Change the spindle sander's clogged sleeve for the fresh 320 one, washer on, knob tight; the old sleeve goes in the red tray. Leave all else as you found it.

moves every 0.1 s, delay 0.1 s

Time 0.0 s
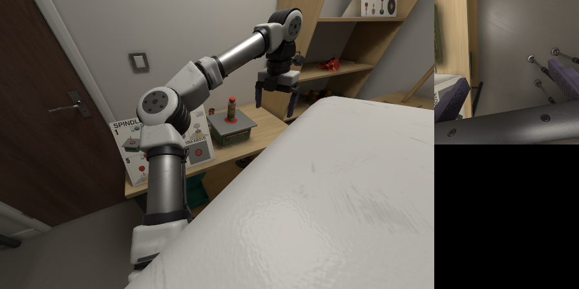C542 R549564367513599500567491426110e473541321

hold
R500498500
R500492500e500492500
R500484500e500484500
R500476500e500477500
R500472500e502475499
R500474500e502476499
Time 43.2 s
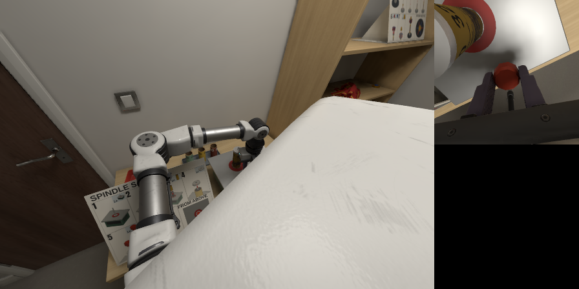C542 R537638360501600500599499513034e454573325

R501503500
hold
R499500500500500500500
hold
R500500500
R500502500
R500506500
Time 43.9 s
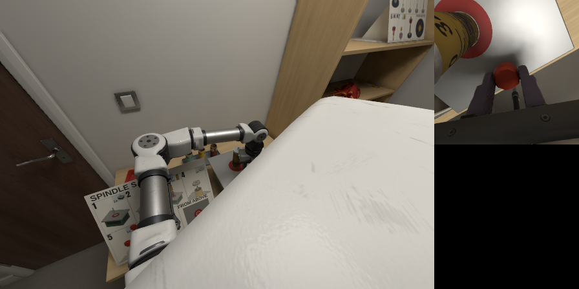C542 R537640360501600500600499507034e454574325

R500508500
R500508500
R500506500
hold
hold
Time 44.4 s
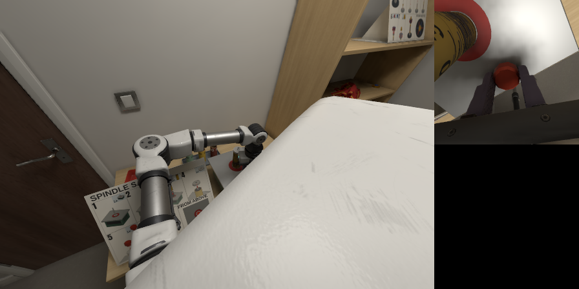C542 R537643360501600500600499507034e454576325

R500501500500500500521
hold
hold
hold
hold
hold
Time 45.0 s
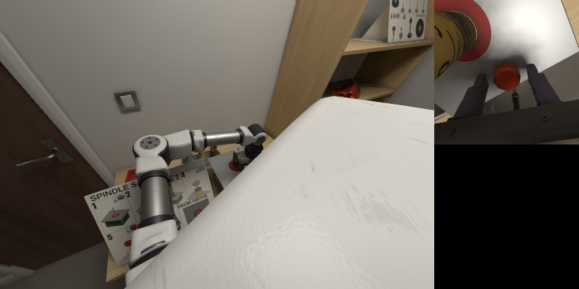C542 R537644360500600500600500507055e454576325

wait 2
R500487500501501500500
R500474501502502500503
R500460503507505500500
R499456504512508499506
R497452508516510498500
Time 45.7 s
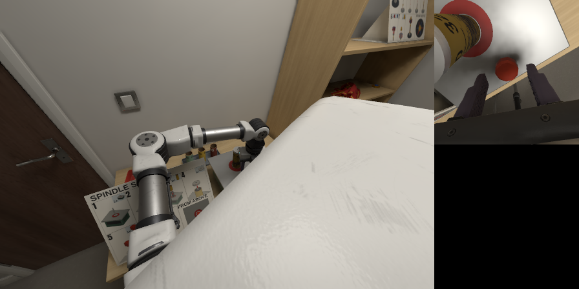C542 R537635360501600504600499504058e453571324

R494453510516510498504
R490455515516510499500
R486459520516511499500
R480471526516511499500e476496485
R476485530515510499500e473505485
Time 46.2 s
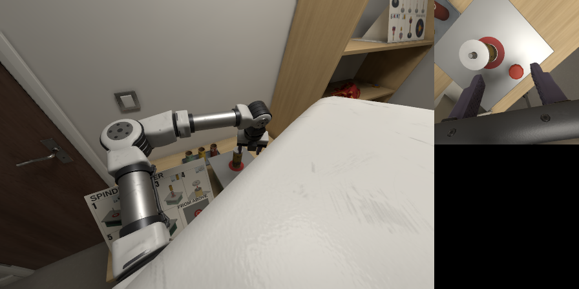C542 R534612367506595531599498486065e445558318

R479501526512508499500
R487510517509506499500
R495511508505503499500
hold
R500501501501500500500
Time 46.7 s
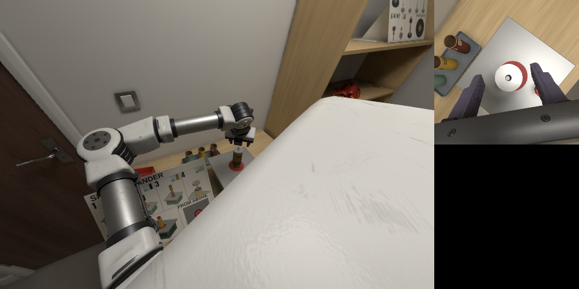C542 R526611377513588546596500473065e436562313

hold
hold
R499510500
R499519500
R499522500
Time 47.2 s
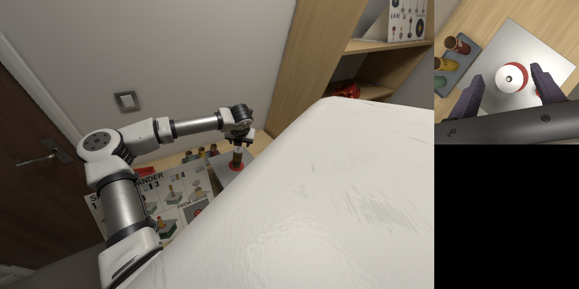C542 R526612377513587547596501473065e435562313

R500517500
R500510500
hold
R500500500500500499500
R500500500500500499460
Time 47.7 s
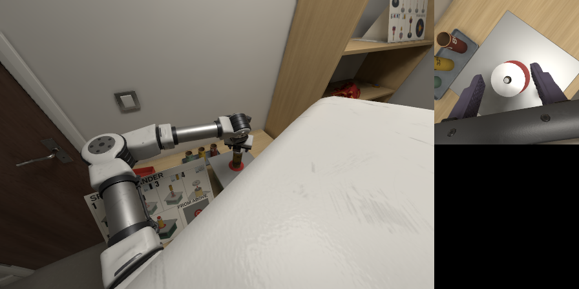C542 R525619377513587547596501473065e435566313

R500500500500500500460
R500500500500500500460
hold
R500500500500500500460
R500500500500500500460
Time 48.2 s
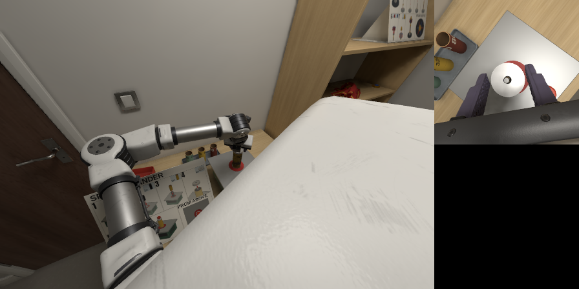C542 R525619377514587547596500473045e435566313

R500500500500500500490
R500500500500500500490
R500500500500500500490
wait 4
R500491500
R500483500
R500477500
R499479498
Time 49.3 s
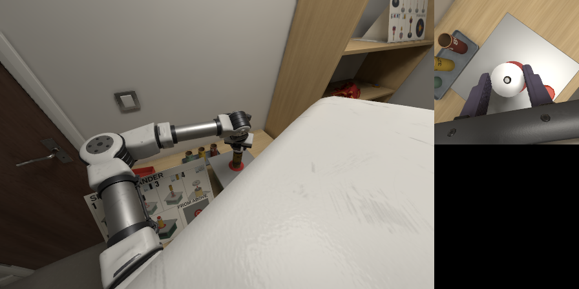C542 R525616377514587547596500473044e435565313

R492486488500496500500
R485497477500491500500
R482514469500488500500
R481530469500487501500
R483543473499486501500
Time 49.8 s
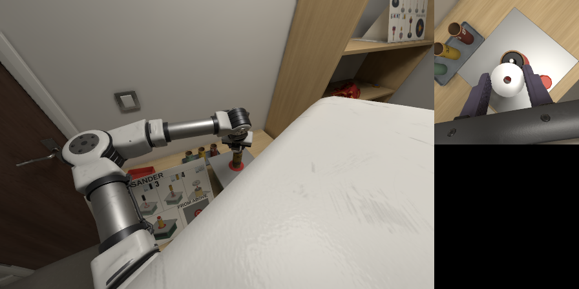C542 R521612370509587549598500483044e431561309

R486548479499486500500
R490550485499486500500
R493548490500487500500
R497540494500490500500
R499530497500494500500
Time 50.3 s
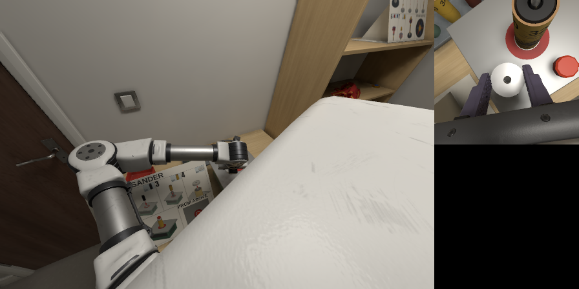C542 R514635360497587549600500506044e430569310

R499520500500497500500
R500514500
R500507500
hold
hold
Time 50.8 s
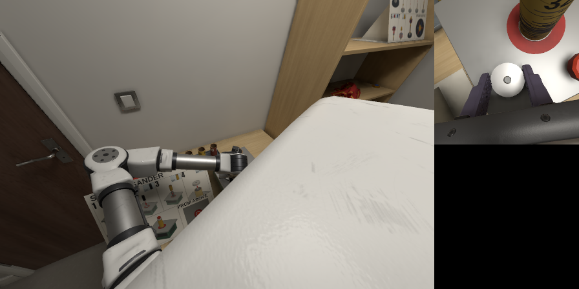C542 R514645359494587549599500512044e431575312

R500501500500500500518
hold
hold
hold
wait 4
R501486501498503500500
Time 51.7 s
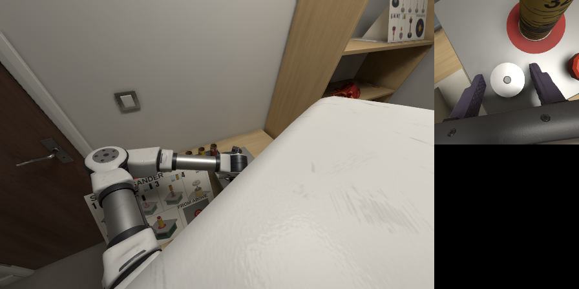C542 R514645359494587549599500512062e431575312

R503472503496506500497
R507459509493510501500
R511455516490513501500
R515454523488515501500
R517459527488516501500
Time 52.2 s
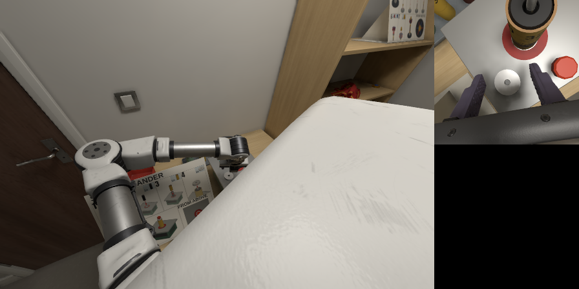C542 R516631362499591541600502500062e432567311

R520471531489516501500
R520487532489516500500
R513509522492511500500
R505527509496505500500
R501530501
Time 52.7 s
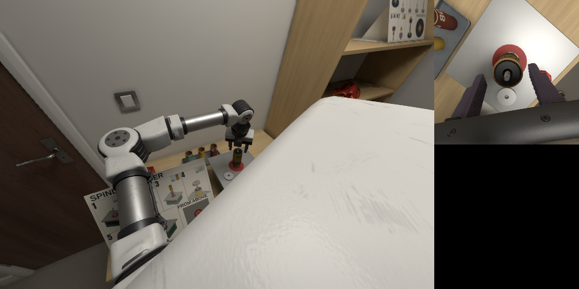C542 R525621376506597522597500474059e443565318

R500523500
R500512500
hold
hold
R500500500500501500497
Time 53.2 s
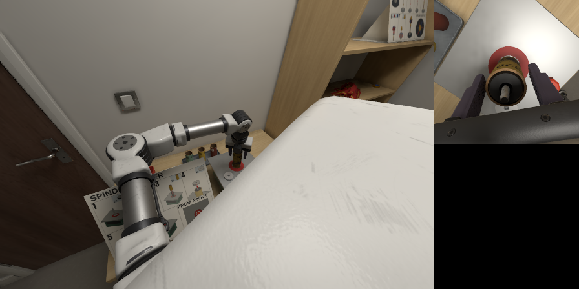C542 R525630376506597521596500473059e443570319

R500500500500501500496
R500500500500500500500
hold
R500500500500500500497
hold
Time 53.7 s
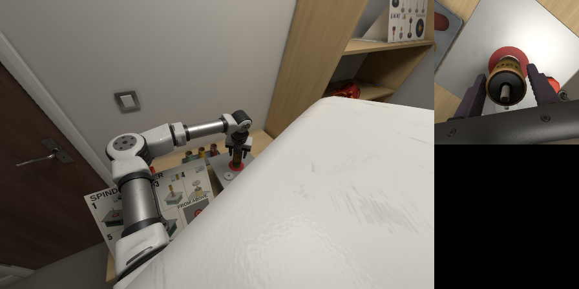C542 R525630376506597521596500473052e443570319

R500500500500500500497
hold
R500500500500500500497
hold
R500500500500500500497
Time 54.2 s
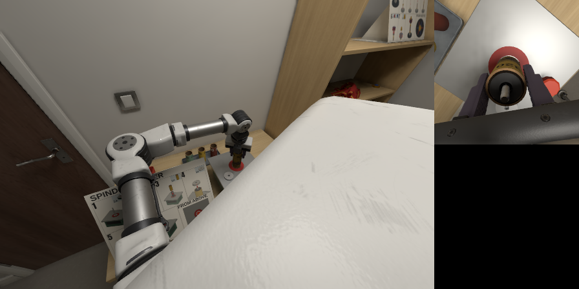C542 R525630376506597521596500473046e443570319

hold
R500500500500500500497
hold
hold
R500500500500500500496
R500500500500500500509
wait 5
R500486500
R500471500
R500458500
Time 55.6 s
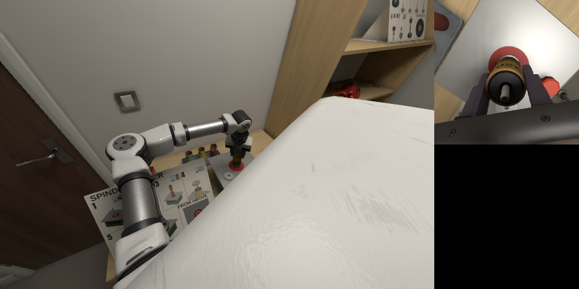C542 R525629376506598521596500473044e443569319

R500455499
R500452500
R499453500
R495454499500498500500
R487458499500496500500
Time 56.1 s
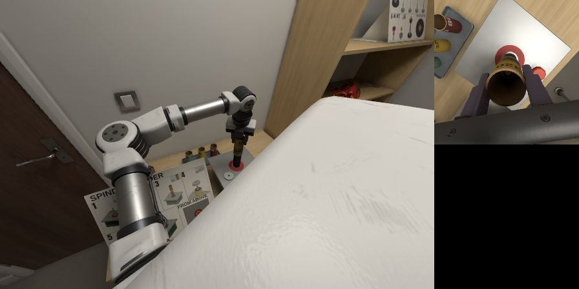C542 R525606376506597521596500473044e444558317

R469474498500493500500
R452493497500491500500e469501480
R442509496500489500500
R442515496500489500500
R444518495499489501500
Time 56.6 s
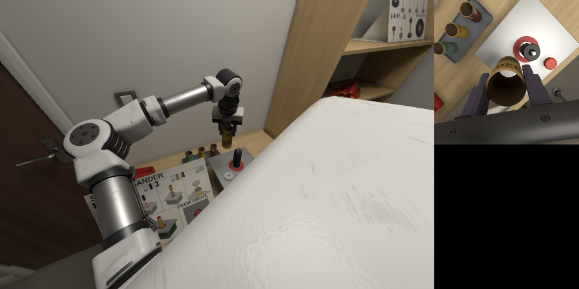C542 R508596375504597523599499485044e434555309

R445520495499489501500
R445521495500489500500
R445522496500489500500
R445522495500490500500
R446523496500490501500
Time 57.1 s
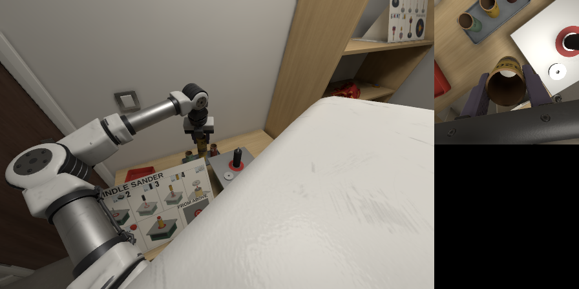C542 R480606373500597522600500504044e418560295

R446523496500489500500
R446524496500489500500
R446524496500489500500
R446525495500489501500
R447525495500489500500
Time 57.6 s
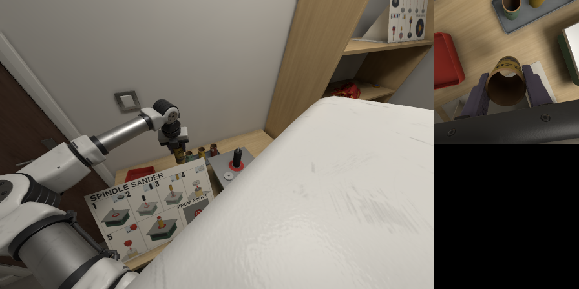C542 R453618371495597522597500522044e408566281

R447525496500489500500
R447525496500489500500
R447525496500489501500
R447526495500489500500
R447526495500489500500e494519486
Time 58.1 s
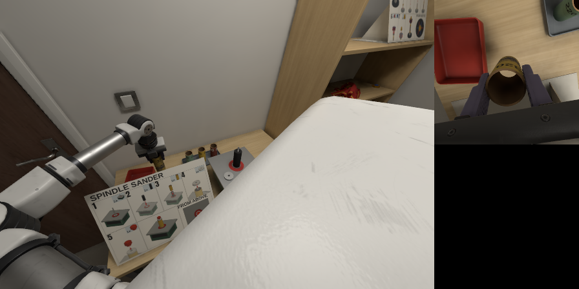C542 R426631368491598520591500541044e402573271

R448527496500489500500e495519487
R449525496500490501500
R457521496500491501500
R468517497500493501500
R483509499
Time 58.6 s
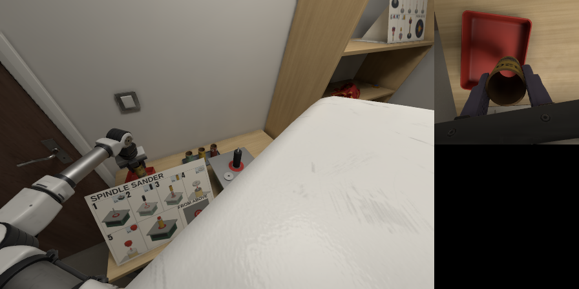C542 R401644366488598518583500556044e400581266

R494503500
hold
hold
hold
hold
Re500487500
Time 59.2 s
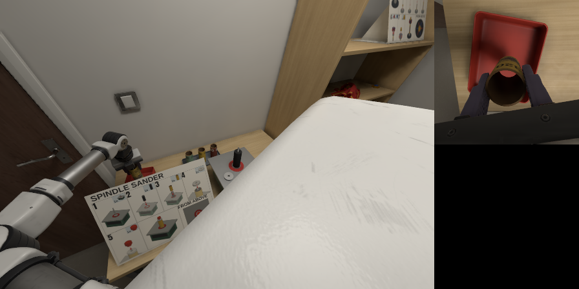C542 R397647366486597518581501559044e400582265

Re502472503
Re504463505
R501500500500500499500e506464505
R500499500e507466506
Re508470507
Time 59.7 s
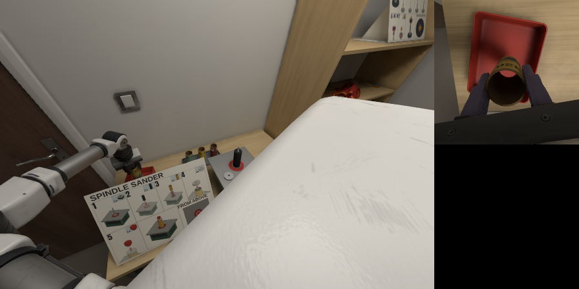C542 R397646366487598518581500559044e401569267

hold
hold
hold
hold
R500514500
R501527500500499501500
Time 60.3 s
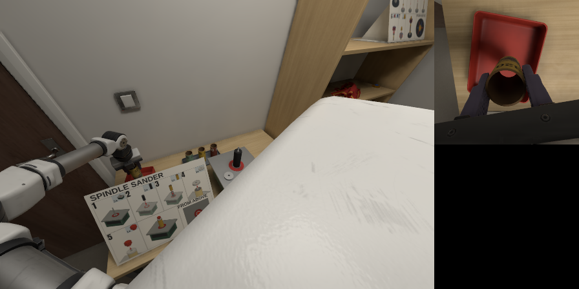C542 R397646365487598518581500559044e404562269

R501535500
R500530500
R500524499
R500517500
R500510500
